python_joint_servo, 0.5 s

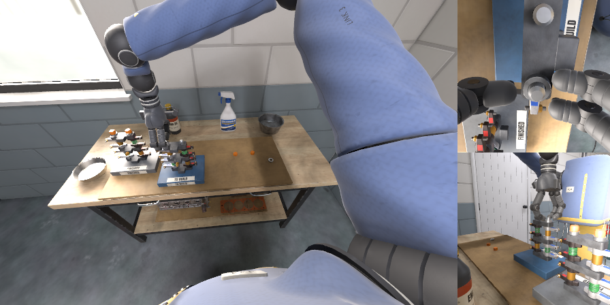R joints 118 10 -110 105 -68 23 14, 677 109 217, 0 1 -100, -99 17 1, 30, tips 0 -27 159, 15 26 160, -15 25 160. Torso joints 699. Base. Head -15 45. Camera 136 -24 656, 67 -18 -72, -26 -97 0
arm.servo_j([2.063, 0.175, -1.917, 1.828, -1.192, 0.403, 0.245])
arm.gripper.move(0.030)
arm.move_thumb(0.000, -0.027, 0.159)
arm.move_index(0.015, 0.026, 0.160)
arm.move_middle(-0.015, 0.025, 0.160)
torso.move(0.699)
base.move(0.000, 0.000, 0.000)
head.move(-0.264, 0.792)

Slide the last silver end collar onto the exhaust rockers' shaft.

arm.servo_j([2.126, 0.312, -1.921, 1.933, -1.215, 0.432, 0.205])
arm.gripper.move(0.034)
arm.move_thumb(0.000, -0.029, 0.159)
arm.move_index(0.015, 0.028, 0.160)
arm.move_middle(-0.015, 0.027, 0.161)
